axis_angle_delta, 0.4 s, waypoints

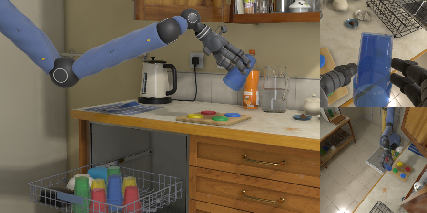R 780 -1025 574, 57 -43 -69, -44 -88 18, 58, tips 0 -40 176, 15 40 178, -15 41 178. Base. Camera -793 -2106 694, 72 68 -14, 69 -73 1

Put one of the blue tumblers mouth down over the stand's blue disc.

position: 9.4 9.9 -5.8; rotation: -0.31 -0.90 -0.30 28.1; gripper: 4.4; thumb: 0.0 1.0 -0.2; index: 0.0 -0.9 -0.1; middle: 0.0 -0.9 -0.2
